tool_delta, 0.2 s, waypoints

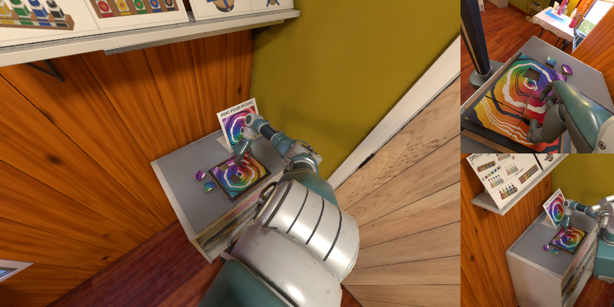R 78 656 506, 20 97 -13, -81 9 -58, 26, tips 16 18 107, 17 75 108, 6 45 63, -10 43 55, -22 42 51. Base. Head -53 49. Camera 1557, 0 76 65, 100 0 0

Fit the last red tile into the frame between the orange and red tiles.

R498503500500500500485t500505499i500495499m500500500r500500500l500500500 B500500500 E500499
